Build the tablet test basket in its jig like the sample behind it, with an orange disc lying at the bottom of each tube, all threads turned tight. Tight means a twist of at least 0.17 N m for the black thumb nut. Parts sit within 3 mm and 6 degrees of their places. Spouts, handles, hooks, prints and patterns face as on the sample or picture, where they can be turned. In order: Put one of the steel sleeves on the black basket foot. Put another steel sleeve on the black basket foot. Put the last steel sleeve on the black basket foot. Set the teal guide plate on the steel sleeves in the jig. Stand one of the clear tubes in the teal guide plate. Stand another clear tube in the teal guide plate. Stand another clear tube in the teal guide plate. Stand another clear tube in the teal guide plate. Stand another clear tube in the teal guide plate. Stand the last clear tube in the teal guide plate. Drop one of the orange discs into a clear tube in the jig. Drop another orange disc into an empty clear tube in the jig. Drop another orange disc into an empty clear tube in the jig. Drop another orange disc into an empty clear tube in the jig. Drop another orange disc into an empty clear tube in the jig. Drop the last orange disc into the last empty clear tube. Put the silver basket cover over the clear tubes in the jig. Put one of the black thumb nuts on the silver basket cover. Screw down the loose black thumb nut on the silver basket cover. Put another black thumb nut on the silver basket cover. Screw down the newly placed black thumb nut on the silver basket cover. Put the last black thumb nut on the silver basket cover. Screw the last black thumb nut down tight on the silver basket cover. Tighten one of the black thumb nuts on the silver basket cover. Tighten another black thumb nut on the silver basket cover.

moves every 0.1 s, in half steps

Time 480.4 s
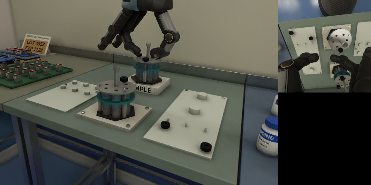C522 R506528379500600500416500554032t500471658i530623659m500526660r470623658e495343374

R564530429500464500500
R568530426500464500500r500502498e561534396
R568532427500464500500e551534400
R566532430502464501500e545536398
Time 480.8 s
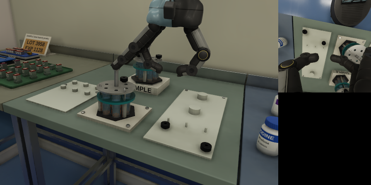C522 R520535364500600500404500529032t500471658i530623659m500526660r470623659e508351351

R564530431503464499500
R564530431501464498500e533538401
R559542436501466498500e530552402
R554554443500470500500e526564407
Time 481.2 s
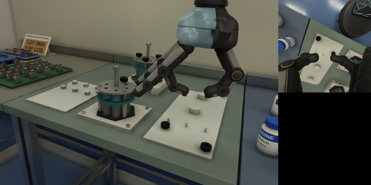C522 R532542351500600500400500506032t500471658i530623659m500526660r470623659e516360328

R540560456500478500500e520570432
R527558472501486498500
R515560485501490498500
R510562491501494498500
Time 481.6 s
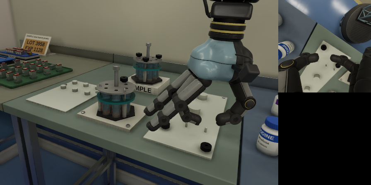C522 R538555344499600500400499493032t500471658i530623659m500526660r470623659e520375316

R504558495
R501548498
R499528502
hold
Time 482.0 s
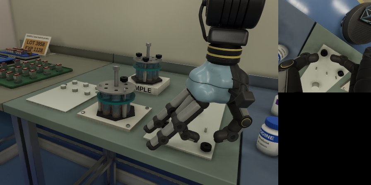C522 R539565343500600500400500493032t500471658i530623659m500526660r470623659e520384317

hold
hold
R501506498
R501514498
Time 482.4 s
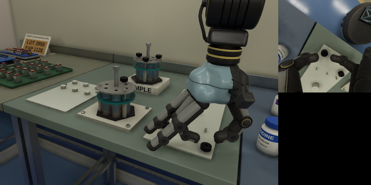C522 R539566343500600500400500493032t500471658i530623659m500526660r470623659e520385318

R501518498
R501516498
R498510499
hold
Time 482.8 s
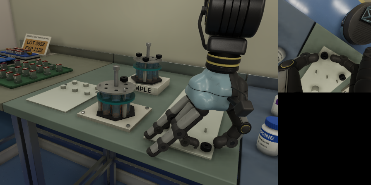C522 R539569343500600500400500493032t500471658i530623659m500526660r470623659e521388317

hold
hold
Rt500504500i500502498m500497500r500502498
Rt500505500m500496500
Rm500496500
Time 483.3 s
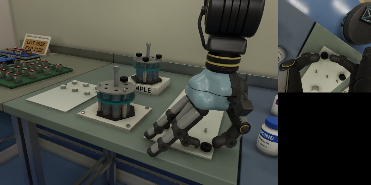C522 R539569343500600500400500493027t500474658i530622659m500524660r470622659e520388318

Rt500504500m500496500
Rm500496500
Rt500503500m500496501
Rt500503500m500496501
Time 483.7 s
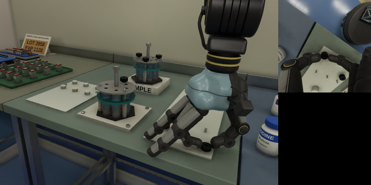C522 R539569343500600500400500493018t500478658i530622660m500519660r470622659e520388318

Rt500504499m500495500
Rt500500499m500498499
Rt500501498i500500499m500495497r500500499
R500490500i500498502r500498502
R497472501500498500500t500503499i500497502m500495498r500497502
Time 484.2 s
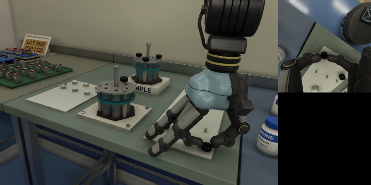C522 R539568343500600500400500493016t500478658i530619662m500517659r470619662e520387318

R488462508500490500500t500504499i500499501r500498501
R473464519500480500500i500498501m500495498r500498501
R460468529500470500500t500505498i500499501m500493497r500499500
R453474534500464500500i500497502r500501499
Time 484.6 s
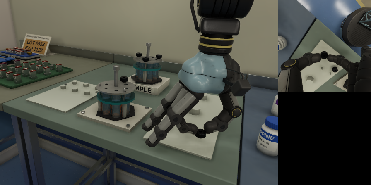C522 R534560347500600501402501479016t500479658i530615665m500517660r470611668e520378325

R455478531497468501500t500506497i500494504m500491496r500501499
R464484524497476501500r500502499
R471488516500480500500t500507497i500494504m500490495r500501499
R474490515502482501500i500493504r500501499
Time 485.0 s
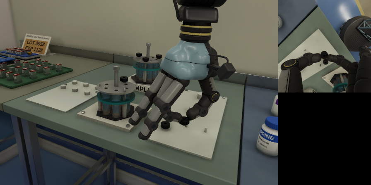C522 R527557352500600500408500461015t500479658i530610669m500517660r470608670e516372344

R472488521499480502500i500493504e469486593
R466486518497478501500e461486603
R467484523498476499500i500494503r500504498e459486598
R461482527500472500500e457488593
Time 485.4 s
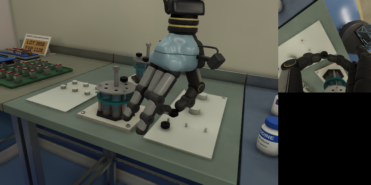C522 R520554357500600500416500445015t500479658i530602673m500517660r470604673e508370364

R458480528500468500500i500495502e448488598
R455478531500466500500i500496502r500501499e441490599
R450478536500464500500i500496502r500499501e436490595
R450476536498464499500r500497501e436490586
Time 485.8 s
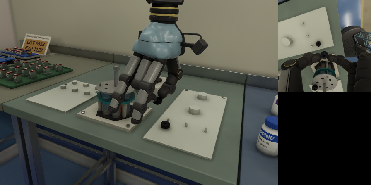C522 R510549363500600501433500426015t500479658i530596676m500517660r470607671e496367385

R449478533498464499500
R452478532500464500500
R451478534499462502500m500489495r500495503
R451478534499464502500r500493503
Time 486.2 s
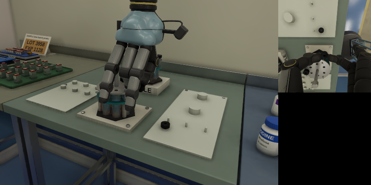C522 R500544371500600500456500410015t500479658i530595676m500517660r470603672e482365401

R452480532500464500500
R463496526500472500500
R476516516500482500500r500497501
R491522507
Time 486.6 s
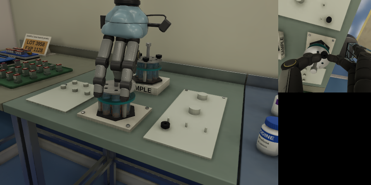C522 R492543376500600500475500403015t500479658i530595676m500517661r470596675e470366411

hold
R499502502500500500500
hold
hold
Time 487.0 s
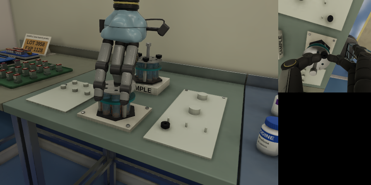C522 R491545377500600500476500403015t500479658i530595676m500517661r470595676e470368412

R498502499
R496504498
R496508498
R498512499
